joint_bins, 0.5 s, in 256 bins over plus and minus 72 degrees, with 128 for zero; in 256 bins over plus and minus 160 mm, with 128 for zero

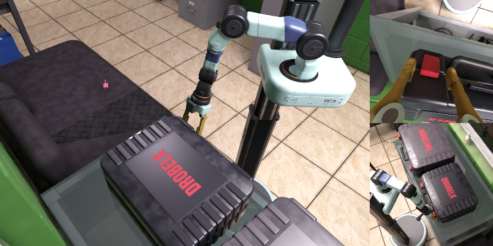R joints 99 74 98 -79 -14 29, 64 -320 112, 20 -21 -96, 73 68 1, 64. Torso joints 942. Camera 774 -345 908, -68 0 -74, -3 100 2

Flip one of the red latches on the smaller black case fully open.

127 131 124 125 128 132 74 128
